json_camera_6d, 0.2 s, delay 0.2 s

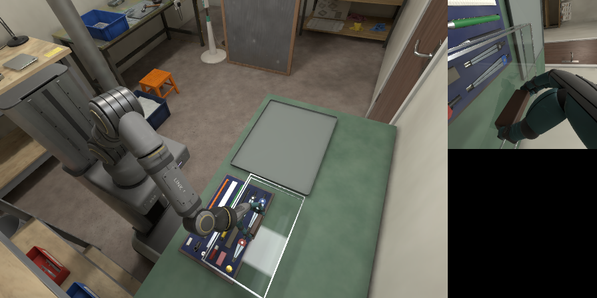R 94 231 697, 59 69 42, 50 -72 49, 65, tips 14 3 105, 18 82 106, 3 81 105. Base. Camera 799, -11 -61 -79
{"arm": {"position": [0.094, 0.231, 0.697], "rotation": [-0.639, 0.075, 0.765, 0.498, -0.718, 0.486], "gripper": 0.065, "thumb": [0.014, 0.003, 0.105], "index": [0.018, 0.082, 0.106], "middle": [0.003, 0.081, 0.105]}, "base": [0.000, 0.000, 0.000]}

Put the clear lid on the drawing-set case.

{"arm": {"position": [0.014, 0.200, 0.733], "rotation": [-0.645, 0.072, 0.761, 0.495, -0.719, 0.487], "gripper": 0.051, "thumb": [0.011, 0.017, 0.104], "index": [0.017, 0.077, 0.107], "middle": [0.004, 0.073, 0.105]}, "base": [0.000, 0.000, 0.000]}
